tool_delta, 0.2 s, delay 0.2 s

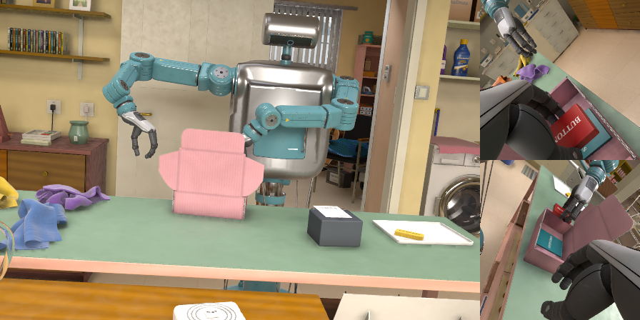R -296 303 1633, 0 100 0, 91 0 -41, 29, tips 15 25 124, 22 69 125, 4 70 125. L -5 337 1583, 0 100 0, 100 0 -7, 45, tips 16 -16 124, 21 -76 125, 4 -76 125. Base. Camera 460, 1 18 98, 100 -8 0

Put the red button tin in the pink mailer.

R499498501500500500501t500500500i500500500m500500500 L500498500500500500485t501484497i500510498m500508498 B500431501
